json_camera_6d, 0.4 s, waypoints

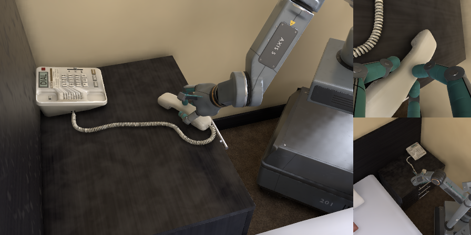R 29 -35 1005, -52 12 84, 39 -84 37, 27, tips 0 -29 146, 7 5 139, -21 16 145. Camera 815, 1 -74 -68
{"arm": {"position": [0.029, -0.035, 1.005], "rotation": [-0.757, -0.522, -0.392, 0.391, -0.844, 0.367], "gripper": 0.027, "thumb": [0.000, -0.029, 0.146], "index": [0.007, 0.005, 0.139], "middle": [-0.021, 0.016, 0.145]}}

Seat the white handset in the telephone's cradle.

{"arm": {"position": [0.028, -0.043, 0.997], "rotation": [-0.758, -0.522, -0.392, 0.391, -0.844, 0.367], "gripper": 0.006, "thumb": [0.000, 0.003, 0.128], "index": [-0.008, -0.004, 0.129], "middle": [0.011, -0.011, 0.119]}}
